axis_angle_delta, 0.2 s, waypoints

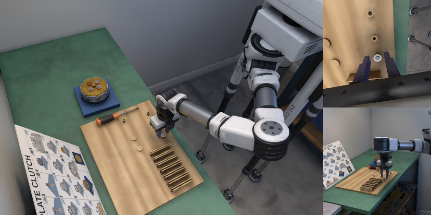R 594 -57 47, 0 0 -100, -100 -8 0, 32. Base. Camera 932 410 933, -35 -52 -78, -87 49 7

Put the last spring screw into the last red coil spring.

position: 0.0 0.0 -0.9; rotation: 0.47 -0.19 0.86 0.2
base: 0.0 0.0 0.0
